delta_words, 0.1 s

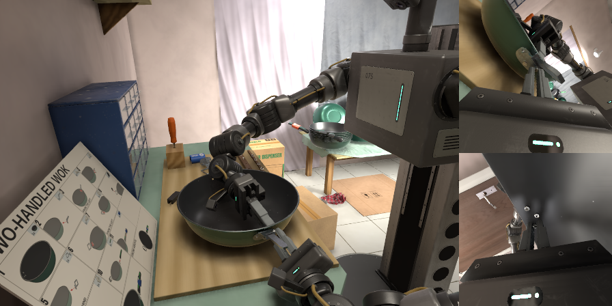R 70 390 538, 46 29 -84, 2 94 33, 8. L 88 402 509, -29 -9 95, 71 -69 15, 7. Base. Camera 475, -2 36 93, 100 5 0

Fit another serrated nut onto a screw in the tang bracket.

R left 2 up 2 away 2 tipaway 0 close 8 L down 2 tipaway 0 close 7 B500500500
